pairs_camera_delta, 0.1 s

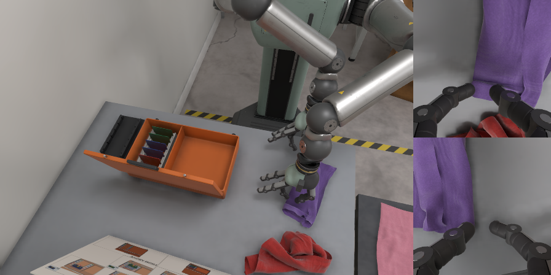R 322 37 967, -9 78 62, -91 -32 27, 16, tips 0 -17 145, 23 103 129, 0 16 147, -23 99 132. L 267 186 873, -3 71 70, 92 30 -26, 16, tips 0 18 145, 23 -103 129, 0 -16 147, -23 -99 132. Base. Camera 896, -9 -55 -83

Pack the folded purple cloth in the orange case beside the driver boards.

R: position x=+1 y=+4 z=+3 rotation rx=-0.1 ry=-0.3 rz=-0.2 grip=+1 thumb thumb_x=+0 thumb_y=+1 thumb_z=+0 index index_x=+0 index_y=+0 index_z=-1 middle middle_x=+0 middle_y=+0 middle_z=+0 ring ring_x=+0 ring_y=+3 ring_z=-3 | L: position x=-7 y=+1 z=+9 rotation rx=-0.1 ry=-0.1 rz=+0.1 grip=+1 thumb thumb_x=+0 thumb_y=+0 thumb_z=+0 middle middle_x=+0 middle_y=+0 middle_z=+0 ring ring_x=+0 ring_y=-5 ring_z=-5 | base forward=+0 left=+0 turn_left=+0.0
